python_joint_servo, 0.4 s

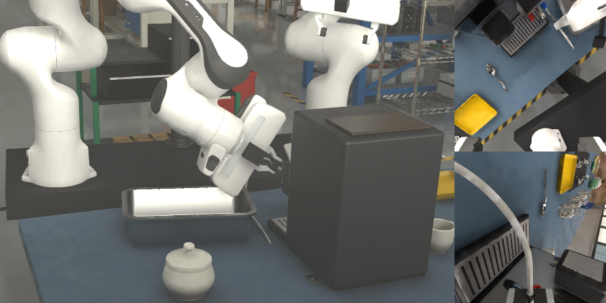R joints 3 25 35 123 93 31 -53, 525 52 134, 6 84 -54, -5 54 84, 5. L joints 44 -26 -22 129 -4 71 -191, 475 212 391, 2 -12 -99, -57 -82 9, 80. Camera 1919 -439 652, -91 26 -32, 26 96 3
right.servo_j([0.050, 0.429, 0.607, 2.145, 1.620, 0.534, -0.925])
right.gripper.move(0.005)
left.servo_j([0.761, -0.453, -0.391, 2.259, -0.066, 1.236, -3.330])
left.gripper.move(0.080)

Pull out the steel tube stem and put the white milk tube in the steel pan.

right.servo_j([0.055, 0.223, 0.645, 2.210, 1.688, 0.461, -0.757])
right.gripper.move(0.000)
